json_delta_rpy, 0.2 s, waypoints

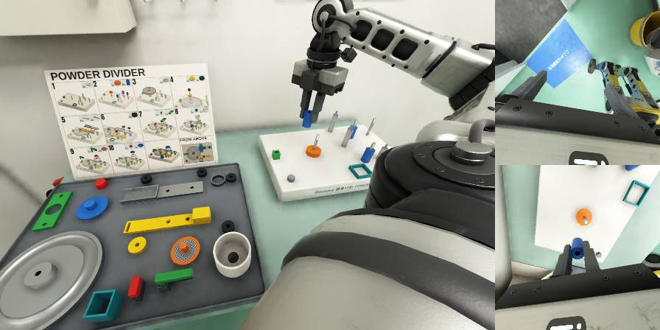R 296 -513 177, 0 1 -100, -100 10 0, 21. L 215 440 197, 0 0 -100, 0 -100 0, 110. Base. Head -47 42. Camera 97 -61 420, 51 -55 -67, -73 -68 0

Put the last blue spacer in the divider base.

{"right": {"position": {"x": -22.3, "y": -49.3, "z": 7.0}, "rotation": {"roll": -0.3, "pitch": 0.1, "yaw": 0.0}, "grip": 0.00}, "left": {"position": {"x": -0.2, "y": -0.1, "z": 0.1}}}
